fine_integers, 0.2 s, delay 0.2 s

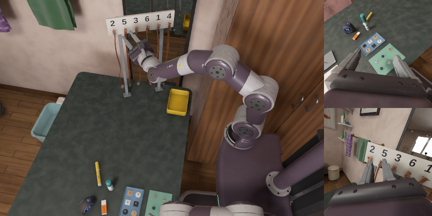R 559 -500 509, 63 -77 10, -72 -54 44, 26. L 351 95 132, 64 -43 -64, -73 -61 -32, 94. Camera 377 301 1181, 1 -56 -83, -100 -9 4
55911,-49952,50880,16188,-3512,14293,2578,35146,9451,13218,24233,-13562,13013,9400

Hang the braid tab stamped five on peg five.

54109,-45065,51222,16187,-3532,14282,5978,35109,9496,13232,24225,-13555,13021,9400
